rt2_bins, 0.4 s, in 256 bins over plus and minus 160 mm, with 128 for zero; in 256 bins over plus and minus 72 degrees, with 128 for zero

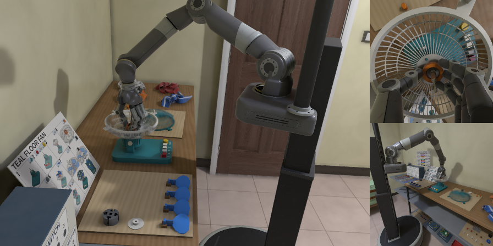R 662 61 156, -5 -2 -100, -99 11 5, 45, tips 0 -31 175, 30 24 176, 0 37 178, -30 21 175. Base. Camera -50 1240 805, 32 -85 -42, -93 -37 6

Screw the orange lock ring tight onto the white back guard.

0 127 126 128 128 128 43 204 128 129 127 128 127 128 128 127 127 128 127 127 128 128 128
